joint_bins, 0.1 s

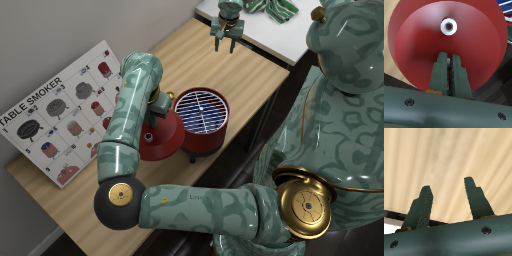R joints 104 62 -108 110 -118 94 -90, 435 -317 1023, 1 0 -100, 94 33 1, 44. L joints 106 33 -93 102 135 -111 26, 455 134 1116, 0 1 -100, -98 -19 0, 5. Torso joints 386. Base. Camera 150 464 1812, 24 -45 -86, -88 -48 1

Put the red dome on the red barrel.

128 128 128 128 128 128 128 103 132 118 125 131 128 135 148 0 128 128 128 128
